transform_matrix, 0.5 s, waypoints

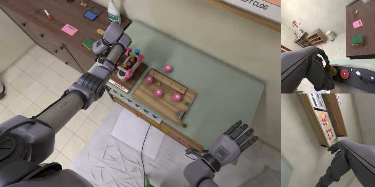R 444 -255 299, 75 -49 -44, 58 16 80, 96, tips 15 -12 123, 26 105 124, 5 106 125, -16 106 122, -40 102 103. L 531 519 156, 1 0 -100, 57 -82 0, 16, tips 16 -24 108, 23 -68 110, 5 -43 74, -11 -40 66, -27 -38 60. Base. Head 33 69. Camera 207 30 869, 30 20 -93, 54 -84 0
right matrix: 0.322 0.575 0.752 0.444 0.858 0.159 -0.488 -0.255 -0.400 0.802 -0.442 0.299; gripper: 0.096; thumb: 0.015 -0.012 0.123; index: 0.026 0.105 0.124; middle: 0.005 0.106 0.125; ring: -0.016 0.106 0.122; little: -0.040 0.102 0.103
left matrix: 0.820 0.572 0.006 0.531 0.572 -0.820 -0.001 0.519 0.004 0.004 -1.000 0.156; gripper: 0.016; thumb: 0.016 -0.024 0.108; index: 0.023 -0.068 0.110; middle: 0.005 -0.043 0.074; ring: -0.011 -0.040 0.066; little: -0.027 -0.038 0.060
base: 0.000 0.000 0.000
head: 0.575 1.201

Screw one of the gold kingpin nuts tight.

right matrix: 0.321 0.575 0.752 0.444 0.858 0.159 -0.488 -0.255 -0.401 0.802 -0.443 0.299
left matrix: 0.821 0.572 0.003 0.530 0.572 -0.821 -0.002 0.519 0.002 0.004 -1.000 0.156; gripper: 0.010; thumb: 0.015 -0.025 0.109; index: 0.022 -0.059 0.110; ring: -0.011 -0.040 0.065
head: 0.572 1.200
